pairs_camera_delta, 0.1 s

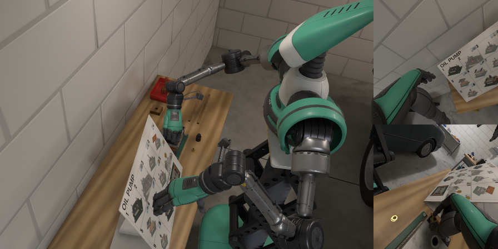R -46 65 1485, -11 74 67, 5 68 -74, 6, tips 14 32 124, 16 62 125, 7 44 73, -10 40 65, -21 39 59. L -16 216 943, -11 74 67, 99 14 0, 96, tips 15 12 123, 21 -106 124, 4 -106 125, -13 -107 122, -28 -104 102. Base. Camera 1132, 11 -74 -67

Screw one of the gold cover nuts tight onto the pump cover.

R: position x=+0 y=-1 z=+0 rotation rx=+0.0 ry=-2.8 rz=-2.8 grip=-6 thumb thumb_x=+1 thumb_y=+8 thumb_z=-2 index index_x=+1 index_y=-6 index_z=-2 middle middle_x=+0 middle_y=+0 middle_z=-1 ring ring_x=+0 ring_y=+1 ring_z=-1 little little_x=+0 little_y=+0 little_z=-1 | L: position x=+0 y=+0 z=+0
